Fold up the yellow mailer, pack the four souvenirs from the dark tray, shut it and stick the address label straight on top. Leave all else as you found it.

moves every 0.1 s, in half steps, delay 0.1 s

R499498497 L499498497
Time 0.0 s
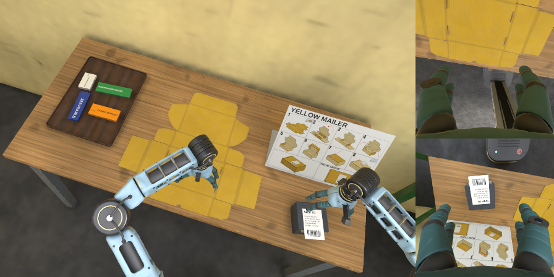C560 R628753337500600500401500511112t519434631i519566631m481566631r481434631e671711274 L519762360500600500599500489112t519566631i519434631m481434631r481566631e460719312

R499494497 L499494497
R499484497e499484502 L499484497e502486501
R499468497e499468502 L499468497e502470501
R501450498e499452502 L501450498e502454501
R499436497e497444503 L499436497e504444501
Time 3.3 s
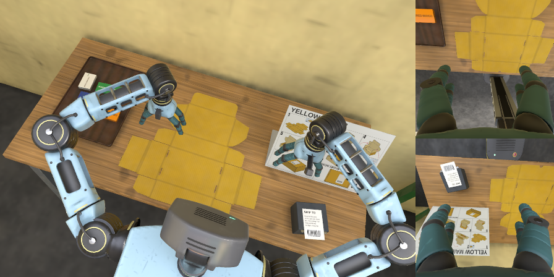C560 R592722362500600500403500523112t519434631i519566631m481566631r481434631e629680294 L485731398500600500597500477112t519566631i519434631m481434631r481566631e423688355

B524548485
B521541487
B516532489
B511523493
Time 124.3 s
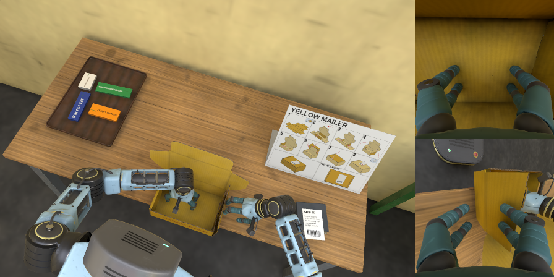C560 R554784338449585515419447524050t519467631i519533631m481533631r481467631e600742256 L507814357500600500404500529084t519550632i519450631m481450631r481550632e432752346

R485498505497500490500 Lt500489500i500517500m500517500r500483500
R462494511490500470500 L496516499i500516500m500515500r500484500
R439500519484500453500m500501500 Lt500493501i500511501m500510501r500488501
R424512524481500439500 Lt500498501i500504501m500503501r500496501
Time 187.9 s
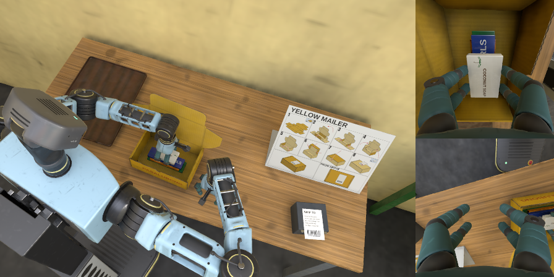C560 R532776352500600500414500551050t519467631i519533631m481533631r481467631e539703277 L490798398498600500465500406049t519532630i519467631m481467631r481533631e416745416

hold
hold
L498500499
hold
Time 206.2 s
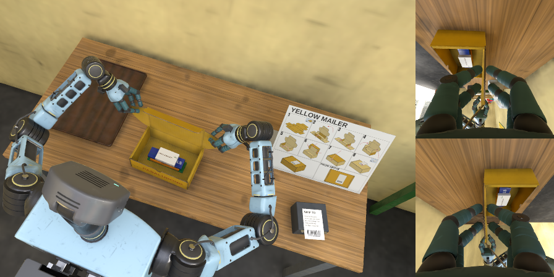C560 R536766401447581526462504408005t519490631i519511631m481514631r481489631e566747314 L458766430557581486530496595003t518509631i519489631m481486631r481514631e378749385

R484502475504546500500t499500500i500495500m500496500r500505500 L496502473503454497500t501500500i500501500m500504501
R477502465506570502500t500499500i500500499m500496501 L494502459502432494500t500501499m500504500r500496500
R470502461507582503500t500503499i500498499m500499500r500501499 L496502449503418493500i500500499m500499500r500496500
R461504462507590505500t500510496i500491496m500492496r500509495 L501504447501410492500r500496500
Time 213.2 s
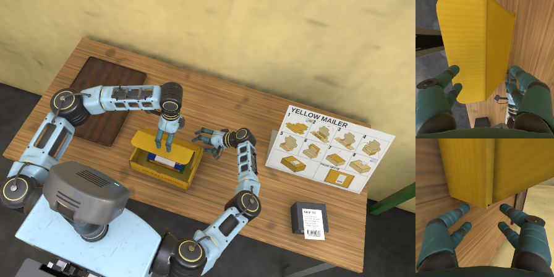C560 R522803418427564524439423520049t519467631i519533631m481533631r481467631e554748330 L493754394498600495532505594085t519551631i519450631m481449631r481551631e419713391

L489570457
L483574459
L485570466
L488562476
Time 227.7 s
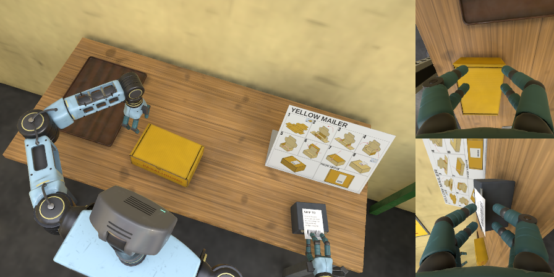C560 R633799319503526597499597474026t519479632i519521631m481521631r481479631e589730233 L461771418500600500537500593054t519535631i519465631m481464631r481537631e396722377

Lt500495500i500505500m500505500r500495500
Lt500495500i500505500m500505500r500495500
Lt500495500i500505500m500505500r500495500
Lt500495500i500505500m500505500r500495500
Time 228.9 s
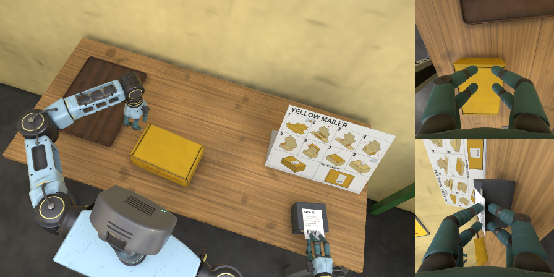C560 R633799319503526597499597474006t519490631i519513631m481512631r481488631e589730233 L461771418500600500537500593020t519517631i519481631m481480631r481521631e396722377

Rt500505500i500495500m500495500r500505500 Lt500495500i500505500m500505500r500495500
Rt499500500i500495500m500495500r500505500 Lt500495500i500505500m500505500r500495500
Ri500495500m500495500r500505500 Lt500495500i500505500m500505500r500495500
Rt500505498i500496498m500495498r500504498 Lt500495500i500505500m500505500r500495500
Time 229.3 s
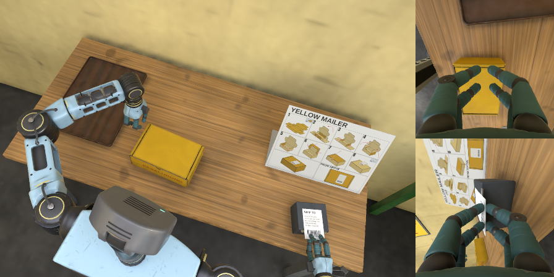C560 R633799319503526597499597474000t519492632i519508631m481507632r481492632e589730233 L461771418500600500537500593009t519512631i519487631m481486631r481516631e396722377

Rt500511495i500491495m500491495r500510494 Lt500495500i500505500m500505500r500495500
Rt500514494i500486492m500486492r500516491 Lt500495500i500505500m500505500r500495500
Rm500486492 Li500505500m500505500r500495500
Li500505500m500505500r500495500
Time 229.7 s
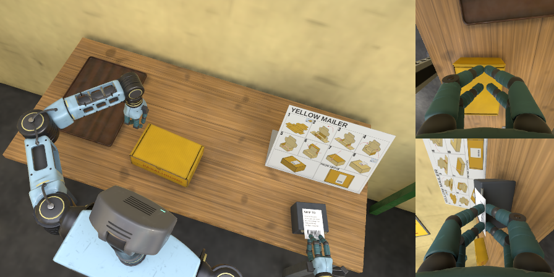C560 R633799320503526597499597474000t518494631i519506630m481506631r481494630e590730233 L461771418500600500537500593000t519506631i519492631m481491631r481510631e396722377

Li500504500m500504500r500495500
R497490490 Lt500496499i500505498m500503499r500497499
R497474480 Lt500495498i500507497m500505498r500495498
R497456464
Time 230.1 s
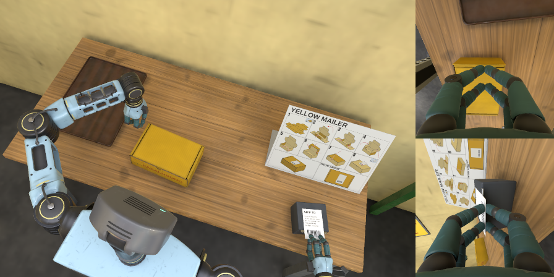C560 R633798319503526597499597474000t518494631i519506630m481506631r481494630e589730232 L461771418500600500537500593000t519506632i519493632m481494631r481507632e396722377

R496438449 Li500506497
R490420447 Lr500495498
R481406454
R458416492500502500500 Lm500505498
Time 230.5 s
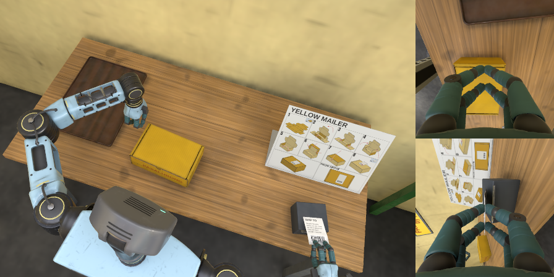C560 R632788312504526596499597474000t518495631i519506630m481505630r481494630e584725226 L461771418500600500537500593000t519505631i519493632m481494631r481507631e396722377

R429438546500504500500
R407464593500506500500 Lt500497498
R394480620500508500500
R391488627500508500500 Li500505497
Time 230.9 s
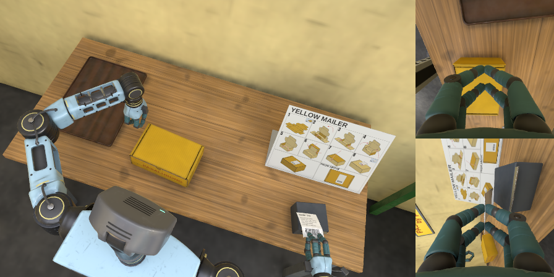C560 R622779319507527596498596473000t518495631i519506630m481505630r481494630e578719219 L461771418500600500537500593000t519505631i519493631m481494631r481507631e396722377

R388490631497508501500 Lm500504498
R388492631497508501500 Lr500496498
R386492630497508501500 Li500505498
R402494610496506500500e515604544 Lt500497499
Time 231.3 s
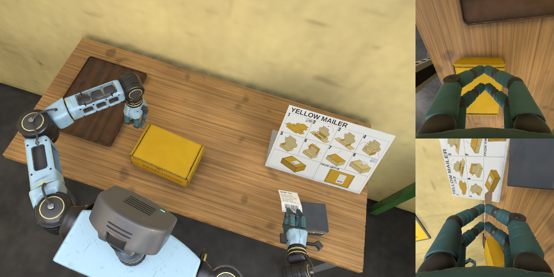C560 R604778340512528595496596473000t518495631i519506630m481505630r481494630e577730220 L461771418500600500537500593000t519505631i519493631m481494631r481507631e396722377

R426494581e537544548
R451494554498502499500e562478551 Lt500498499i500505498m500504498r500496498
R465492540e569450554
R467492537502502501500e565450555
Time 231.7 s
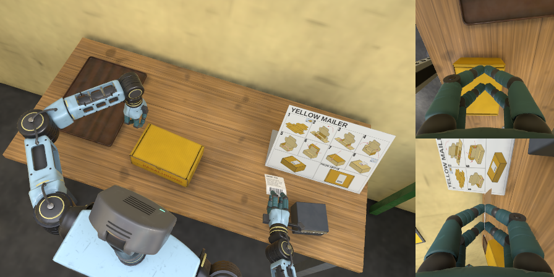C560 R593778353514530594496595470000t518495631i519506630m481505630r481494630e581741227 L461771418500600500537500593000t519506631i519493631m481494631r481507631e396722377

R467492535e557456558
R470494533e552460561 Li500504498
R467496535500502500500e551460569
R444494556500504500500e570444623
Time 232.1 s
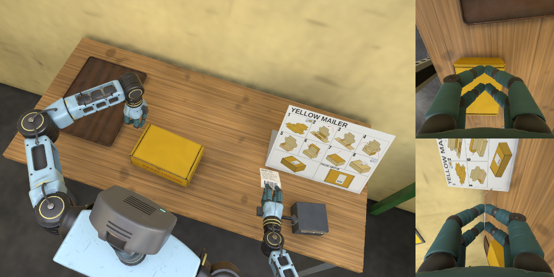C560 R588777359515529594495596471000t518495631i519506630m481505630r481494630e591733236 L461771418500600500537500593000t519506631i519493631m481494631r481507631e396722377

R415494581498506499500e575430685
R382492596498508499500
R360492596498510499500 Lm500503498
R345492580497510501500t501510495i499486493m499487493r499515492
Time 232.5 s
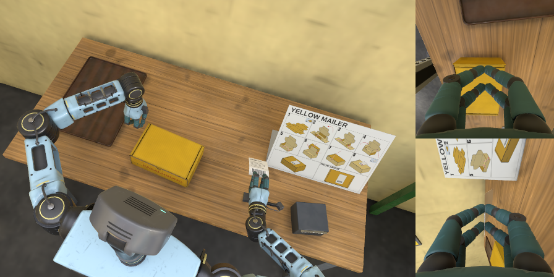C560 R575776372518530594494596471000t518495631i519506630m481505630r481494630e602723261 L461771418500600500537500593000t519506631i519493631m481494631r481507631e396722377

R335492563497510501500e469554692 Le501500503
R330492546497510501500e447576672 Lr500497498
R330492536497510501500
R331490532497510501500
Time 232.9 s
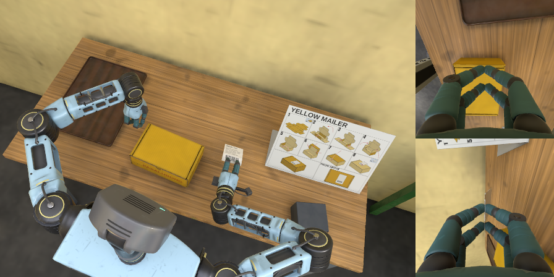C560 R548775383524531592492595470000t519495631i519506630m481505630r481494630e599726296 L460771418500600500537500593000t519506631i519493631m481494630r481507631e396722377

R331490532497510501500 Lt500498499
R330490531497510501500
R328490528497510501500
R329490527497508501500e338536599
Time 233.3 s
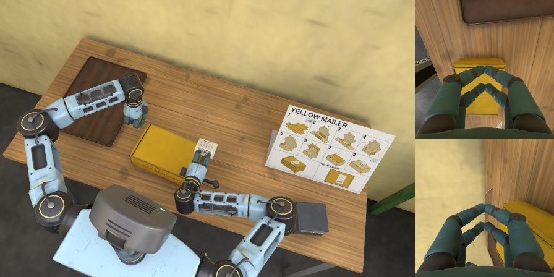C560 R521774388529533590490594469000t519495631i519506630m481505630r481494630e581735321 L460771419500600500537500593000t519506631i519493631m481494630r481507630e396722377

R332490525497508501500 Le501492503
R350492524500506500500
R375492519500506500500 Li500503498
R418494512
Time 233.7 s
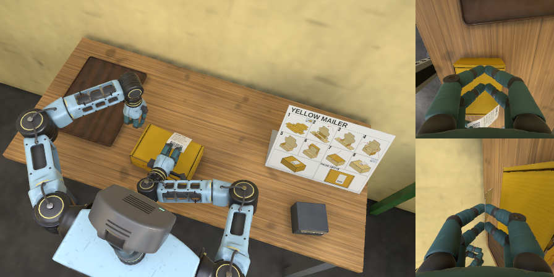C560 R495773392534534588488594468000t519495631i519506630m481505630r481494630e554741335 L460771419500600500537500593000t519506631i519493631m481494630r481507630e396721377

Lt500499499
R487498501
hold
Lt500498499
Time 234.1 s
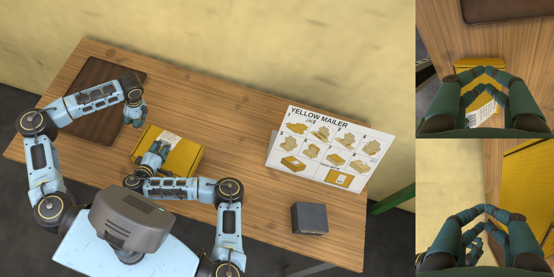C560 R487772393535534587488594468000t519495631i519506630m481505630r481494630e543742337 L460771418500600500537500593000t519506630i519493630m481494630r481507630e396721377

hold
hold
hold
R506500496
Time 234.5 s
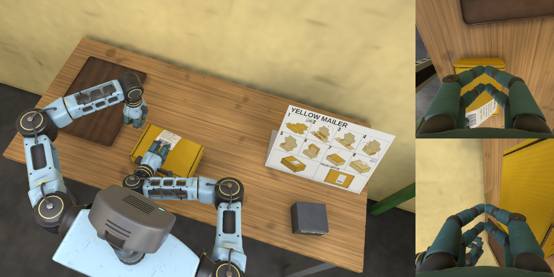C560 R487772394535534587488594468000t519495631i519506630m481505630r481494630e543742337 L460771419500600500537500593000t519506630i519493630m481494630r481507630e396721377

hold
hold
hold
hold
R500518500 L510502495493480497500
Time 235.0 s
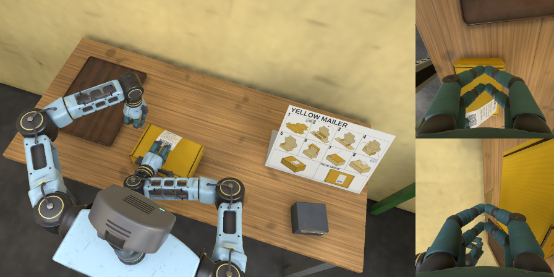C560 R487772393535534587488594468000t519495631i519506630m481505630r481494630e543742337 L460771419500600500537500593000t519506630i519493630m481494630r481507630e396721377

R499536504 L519508495485460494500i500504499
R499548504 L528512494476442491500
R498548499 L532516495475434488500
R497540492497498503500 L534516494473432487500
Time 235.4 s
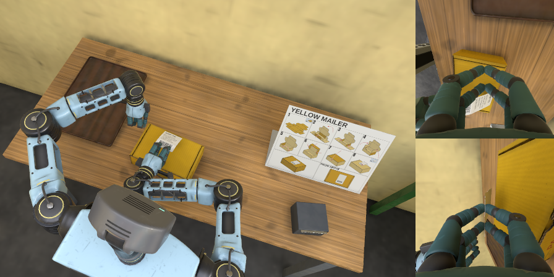C560 R487778394535534587488594469000t519495631i519506630m481505630r481494630e542744337 L463773418505600491516508598000t519506630i519493630m481494630r481507630e398722378

R495536485494498504500 L535516492473430487500
R496530483490500505500 L533516491471430487500
R498526484485500505500 L533516491470430489500
R497522486482500508500 L533516491471430487500e504516501
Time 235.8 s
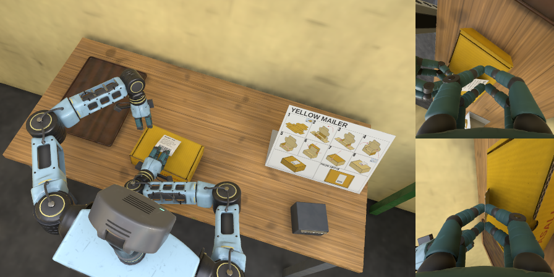C560 R486784393534537586486593465000t519495631i519506630m481505630r481494630e542747336 L469776417517596480479523595000t519506630i519493631m481494630r481507630e401725378

R497518490479500509500 L533518491470430489500e497514497
R498514493477500510500 L533518491473430487500
R500512496475500510500 L531516491471430487500
R501508498472500511500 L531516491471430487500
